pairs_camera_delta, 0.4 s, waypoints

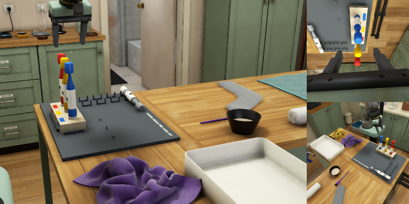R -249 -180 1165, -16 78 61, -88 16 -45, 70. Base. Camera 524, 0 -94 -34

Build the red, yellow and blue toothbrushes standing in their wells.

position x=+1 y=-11 z=-6 rotation rx=-0.1 ry=+0.0 rz=+0.1 | base forward=+0 left=+0 turn_left=+0.0
